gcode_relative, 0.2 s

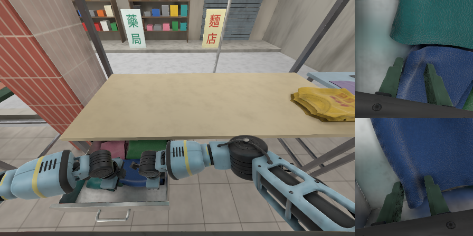R 392 95 701, 7 0 -100, 100 0 7, 32. L 390 267 704, 6 0 -100, 100 0 6, 32. Base. Head 0 45. Camera 193 0 1318, 71 0 -71, 0 -100 0

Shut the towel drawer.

T1 G91 G1 X-0.1 Y-0.7 Z0.8
